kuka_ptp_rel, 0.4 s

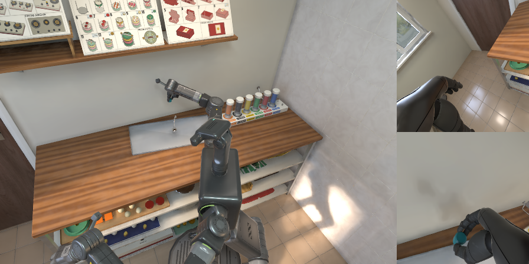R joints 87 94 -74 77 51 -87 93, 330 -778 1058, 26 -8 -96, -30 -95 -1, 21, tips 17 30 124, 24 66 125, 7 66 125, -10 43 56, -22 42 51. L joints 118 66 -100 102 81 -71 38, 509 337 1111, 0 0 -100, -100 0 0, 96, tips 15 12 123, 21 -106 124, 4 -106 125, -13 -107 122, -28 -104 102. Torso joints 301. Base. Camera 88 646 2064, 1 -74 -68, -100 -6 4

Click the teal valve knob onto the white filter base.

R: PTP_REL {A1 0.03, A2 -0.89, A3 0.12, A4 -0.50, A5 -0.44, A6 -0.43, A7 0.07}
R: GRIP(6.1)
L: PTP_REL {A1 -0.47, A2 -0.46, A3 -0.16, A4 -1.14, A5 0.18, A6 0.51, A7 -0.61}
SET_base({forward -46.7, left -19.4, turn_left -2.93})
